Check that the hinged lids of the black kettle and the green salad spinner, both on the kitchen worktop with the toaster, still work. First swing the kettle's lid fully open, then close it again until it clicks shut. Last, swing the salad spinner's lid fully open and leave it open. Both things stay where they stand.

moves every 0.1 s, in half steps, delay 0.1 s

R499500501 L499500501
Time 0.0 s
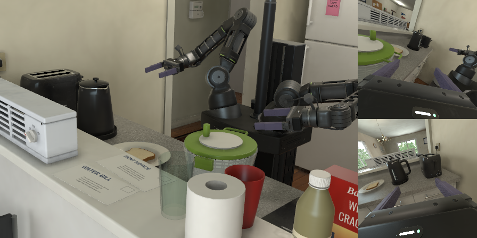C519 R471631798422519441439499579110e580563808 L576631633412522542541488591110e684610673

R497500500
R494502498503496497500
R490506494506488490500
R484508488510482482500
R476508484514478478500e458486505
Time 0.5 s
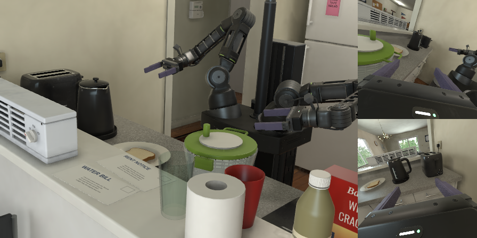C519 R470631797427525437434499575110e575561808 L576631633412521542541488591110e684610673

R469508478520472475500e447486509
R461506471524468470500e431484505
R451504462528468469500e422484500
R442498448534470468500e415486494
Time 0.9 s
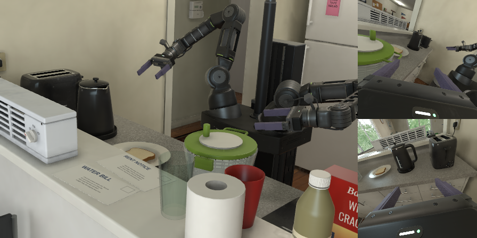C519 R462633791450550429419504559110e560557809 L576631633412521542541488591110e684610673

R431490433537472471500e409488488
R424482417538474475500e405494483
R420474397537478482500
R421466379533484490500
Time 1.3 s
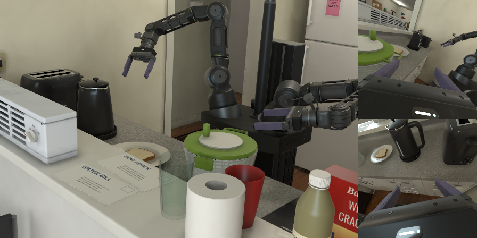C519 R449631777476574437410508543110e544556806 L576631633412522542541488591110e684610673

R425456364528490496500 L500498500
R435448351521494503500
R447442346513500506500
R463438349506504508500
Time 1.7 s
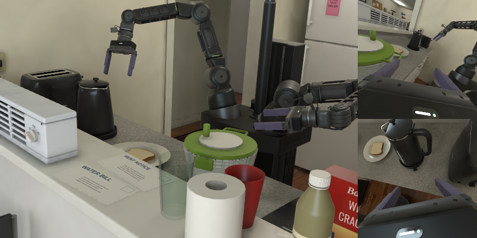C519 R431620743486588455407503535110e520559796 L576631633412522542541488591110e684610673

R475438360498506509500e448516462
R484440376492506509500e456518469
R489446402489508506500e466516472
R497454419489508503500e474512475
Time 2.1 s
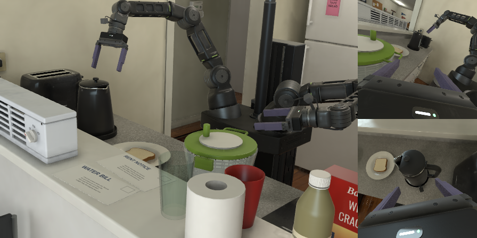C519 R426607713480587455408499539110e509563787 L576631633412522542541488591110e684610673

R498466442492506503500e483508483
R500478467493504502500e490506491
R499488489
R500496500
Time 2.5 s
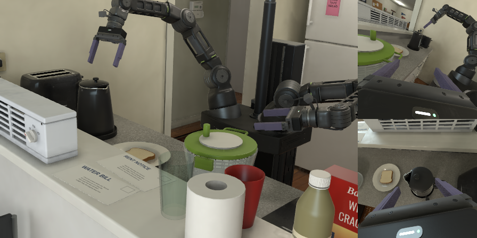C519 R426601701477584451410500543110e506565784 L576631633412522542541488591110e684610673

hold
hold
hold
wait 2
R503498505
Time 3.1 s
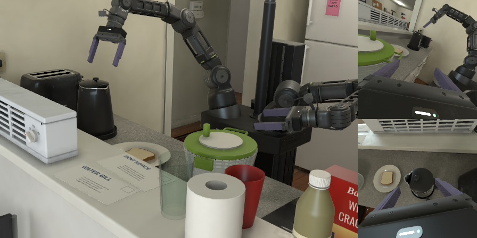C519 R425601701477584451410500543110e506565784 L576631633412522542541488591110e684610673

hold
hold
R500498503
hold
R499502499500500500460
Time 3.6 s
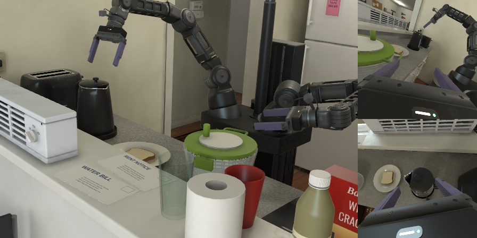C519 R426600702477584451410500543110e507564784 L576631633412522543541488590110e684610673

R494518486500502500460
R486534474499502501460
R482544466499502501500
R481544464500502500460
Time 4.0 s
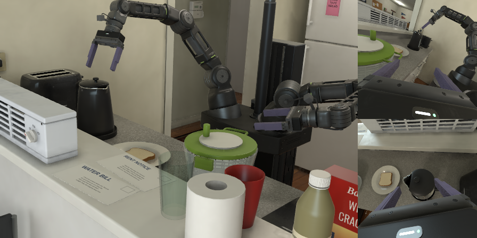C519 R423607696476584451410500544097e504566782 L576631633412522542541488591110e684610673

R484536470500502500460
R489526479499500501460
R494514489499500501465
R497508495
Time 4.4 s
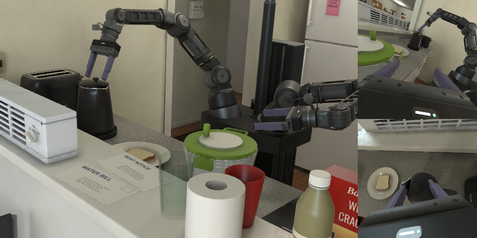C519 R420614691476584451411500545061e500569778 L576631633412522542541488591110e684610673

R500504497
R500502500
hold
R500498503500500500475
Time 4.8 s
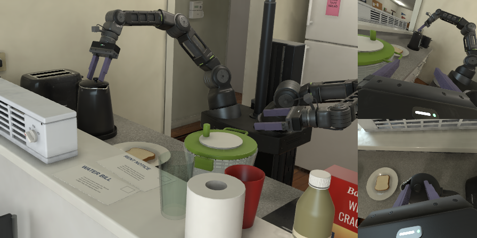C519 R420615690475584451411500545044e500569778 L576631633412522543541488591110e684610673

R500498503
hold
hold
hold
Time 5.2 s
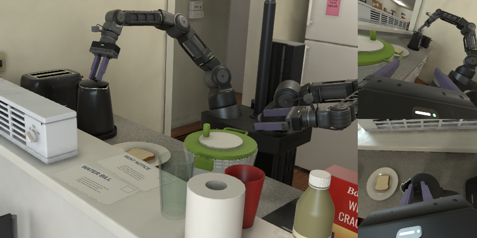C519 R420615690476584451411500545023e500570778 L576631633412521543541488590110e684610673

hold
R499494504493500496500
R498490506485500492500
R496486507478500491500
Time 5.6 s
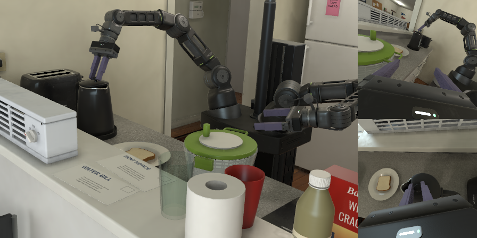C519 R420614690478582447411505544023e499570779 L576631633412521543541488590110e684610673

R495482509472502486500
R494480510469502483500
R494480510469504486500
R491482510469504486500
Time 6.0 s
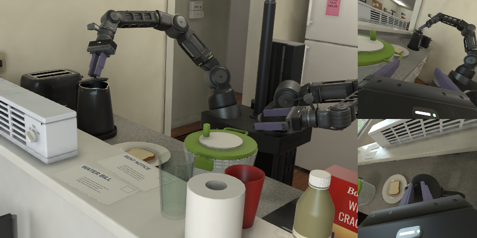C519 R419610691486570430413524542023e498571785 L576631633412521543541488590110e684610673

R491482510469504483500
R491482513471506485500
R489484512471506485500
R489484512469506483500
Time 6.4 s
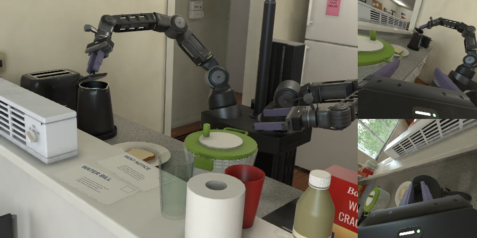C519 R417606693491553416418544537023e497573791 L576631633412521543541488590110e684610673

R488486513471506482500
R488488513472506483500e490516529
R488488513472508483500e492516530
R487488515471508482500
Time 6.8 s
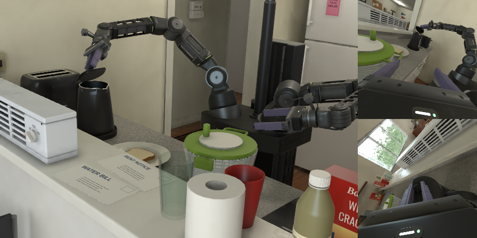C519 R414603695492534406426561528023e495576797 L576631633412522543541488590110e684610673

R487490515471508482500
R487492515473508482500
R487492515473508482500
R487494515473510482500
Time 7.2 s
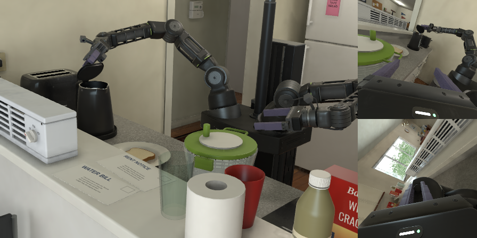C519 R411600699490514401437576517023e493580802 L576631633412522543541488590110e684610673

R487494515473510482500
R487496515475510480500
R485496516473510479500
R485498516473510479500
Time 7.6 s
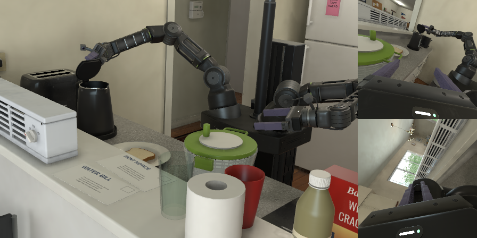C519 R408599702483495402450587504023e492584807 L576631633412522543541488590110e684610673

R485498516476510479500
R487500515476510479500
R487500515478510480500
R489502512482508484500
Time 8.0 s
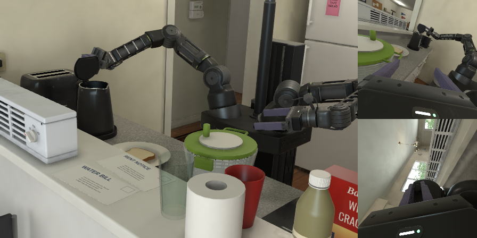C519 R404599705474480406464593490023e491588811 L576631633412522543541488590110e684610673

R493502507487506488500
R496500504
R499500504498500496500
hold
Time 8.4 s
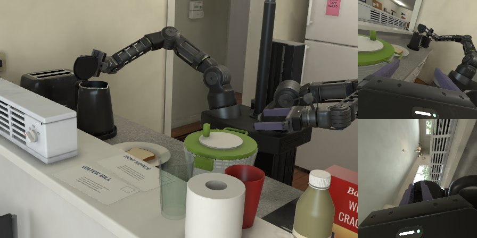C519 R404600706471475408469594485023e491589812 L576631633412522542541488591110e684610673

hold
R503500500506498502500
R507500495512496508500
R511498491518494516500
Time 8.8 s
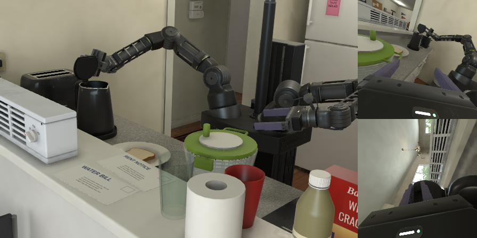C519 R404599705473478406466593488023e491588812 L576631633412522542541488591110e684610673

R513498488524492521500
R515500486527490521500
R515500486525490520500
R515502486525490520500
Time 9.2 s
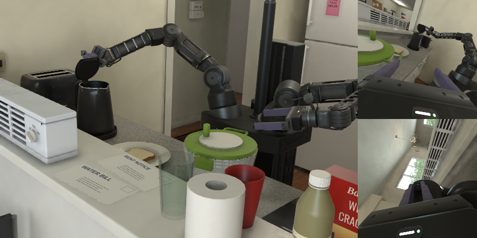C519 R407599702483493402452588502023e492584807 L576631633412522542541488591110e684610673

R515504486527490521500
R515504486527492521500
R515506486527492518500
R513506488527492518500
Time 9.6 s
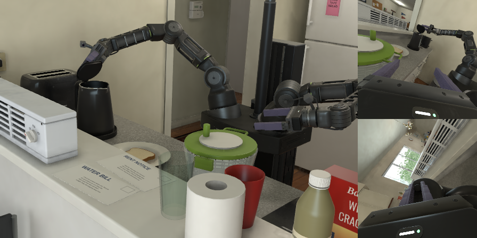C519 R411600699489512401439577516023e493580802 L576631633412522542541488591110e684610673

R513508488527492518500
R512508487528492517500
R512510487528494517500
R512510489528494517500
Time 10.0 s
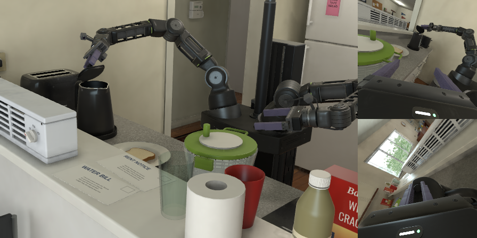C519 R414603696492532406428564527023e495576797 L576631633412522542541488591110e684610673

R512512489529494518500
R509512490529494518500
R509512490528494517500
R509514490528494517500
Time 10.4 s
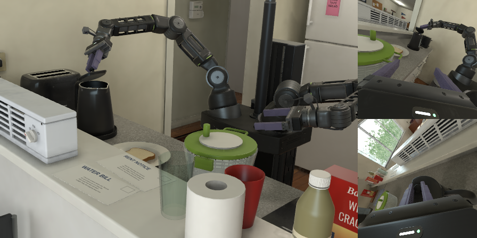C519 R416606693491552415419546536023e496573791 L576631633412522542541488591110e684610673

R509514490529496518500
R508516491531496517500
R507516493529496515500
R507516493529496515500
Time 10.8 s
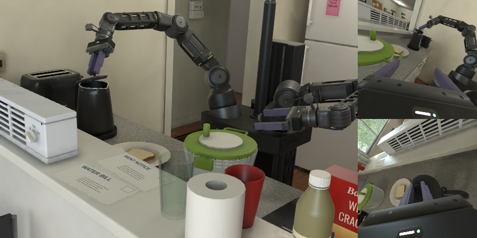C519 R418609691486569429413526542023e498571785 L576631633412522542541488591110e684610673

R508516494529498515500
R507518495531498517500
R505518497531498517500
R503514497523498513500
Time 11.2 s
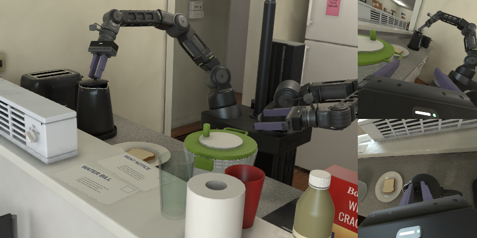C519 R420614690478582447411505545023e500569779 L576631633412522542541488591110e684610673

R503508497515498510500
R503504500
hold
hold
